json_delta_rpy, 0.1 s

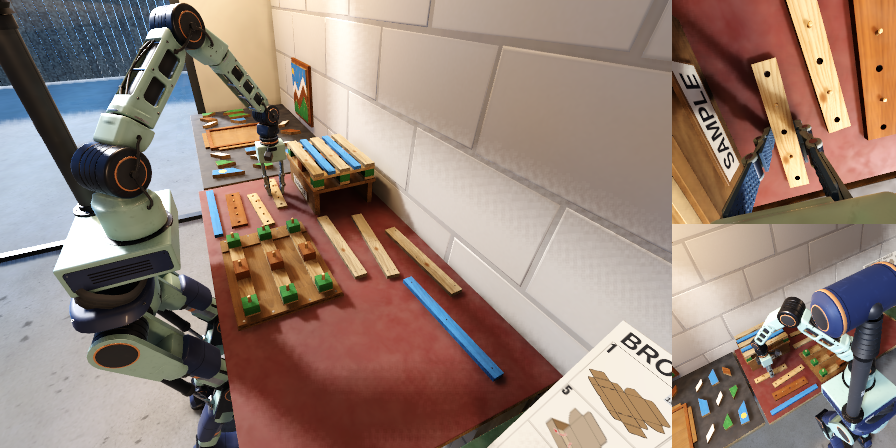R 424 322 24, -1 0 -100, -100 4 1, 35. Base. Camera 222 -754 630, 31 75 -59, 92 -39 -1

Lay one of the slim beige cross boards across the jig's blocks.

{"arm": {"position": {"x": 0.0, "y": -0.5, "z": 8.0}, "rotation": {"roll": 0.0, "pitch": 0.0, "yaw": 0.5}, "grip": 0.01}}
